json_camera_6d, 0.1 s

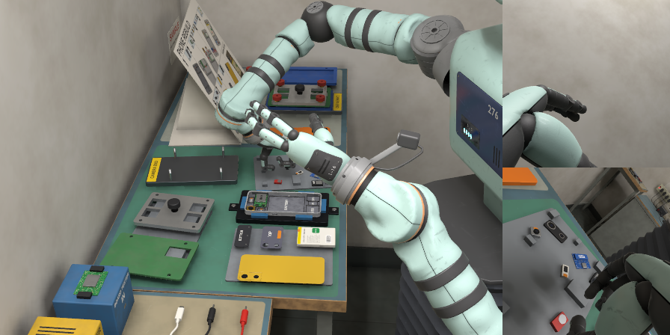R 67 8 1552, 4 85 53, 99 -8 6, 13, tips 14 22 90, 15 57 92, 6 37 62. L 46 -71 900, -37 -62 69, 84 9 53, 81, tips 13 10 103, 18 -89 104, 3 -89 105. Base. Camera 872, -4 -85 -53
{"right": {"position": [0.067, 0.008, 1.552], "rotation": [-0.092, -0.527, 0.845, 0.995, -0.084, 0.057], "gripper": 0.013, "thumb": [0.014, 0.022, 0.090], "index": [0.015, 0.057, 0.092], "middle": [0.006, 0.037, 0.062]}, "left": {"position": [0.046, -0.071, 0.900], "rotation": [0.391, -0.780, -0.489, 0.842, 0.088, 0.533], "gripper": 0.081, "thumb": [0.013, 0.010, 0.103], "index": [0.018, -0.089, 0.104], "middle": [0.003, -0.089, 0.105]}, "base": [0.000, 0.000, 0.000]}

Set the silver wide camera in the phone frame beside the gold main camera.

{"right": {"position": [0.082, -0.009, 1.578], "rotation": [0.237, -0.525, 0.817, 0.971, 0.092, -0.222], "gripper": 0.012, "thumb": [0.015, 0.022, 0.090], "index": [0.015, 0.056, 0.092], "middle": [0.006, 0.037, 0.063]}, "left": {"position": [0.046, -0.071, 0.900], "rotation": [0.390, -0.780, -0.489, 0.842, 0.087, 0.533], "gripper": 0.081, "thumb": [0.013, 0.010, 0.103], "index": [0.018, -0.089, 0.104], "middle": [0.003, -0.089, 0.105]}, "base": [0.000, 0.000, 0.000]}
